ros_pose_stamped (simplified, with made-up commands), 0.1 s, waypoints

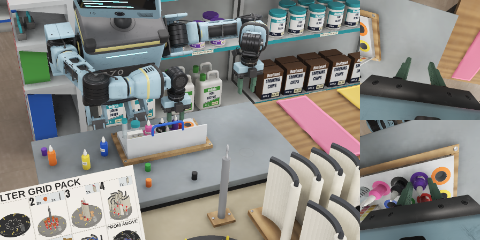R 389 134 54, 0 -1 -100, 0 100 -1, 39. L 412 429 169, 0 0 -100, 0 100 0, 45. Base. Camera 1914 -425 1142, -78 30 -55, 34 94 2
right_pose: {position: {x: 0.3886, y: 0.1342, z: 0.0536}, orientation: {x: 0.002, y: -1.000, z: 0.003, w: 0.001}}
right_gripper: {position: 0.0386}
left_pose: {position: {x: 0.4123, y: 0.4288, z: 0.1693}, orientation: {x: 0.002, y: -1.000, z: -0.001, w: 0.001}}
left_gripper: {position: 0.0446}
base: {forward: 0.0000, left: 0.0000, turn_left: 0.000}

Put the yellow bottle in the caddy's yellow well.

right_pose: {position: {x: 0.3892, y: 0.1324, z: 0.0747}, orientation: {x: -0.001, y: -1.000, z: -0.001, w: 0.006}}
right_gripper: {position: 0.0427}
left_pose: {position: {x: 0.4116, y: 0.4287, z: 0.1697}, orientation: {x: 0.001, y: -1.000, z: -0.001, w: 0.001}}
base: {forward: -0.0003, left: 0.0001, turn_left: 0.000}
